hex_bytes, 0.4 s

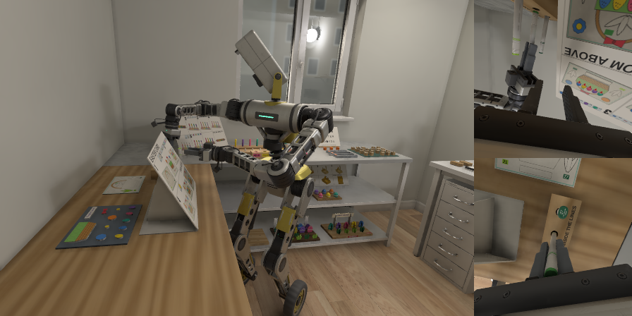R -332 355 1250, -12 99 -9, -59 0 80, 12. L -212 318 1144, -97 0 26, -26 0 -97, 34. Base. Camera 495, 1 29 96, 100 -4 0

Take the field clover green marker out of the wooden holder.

8156624E185C7CA5E4FF9800800800800800800AFD800800800
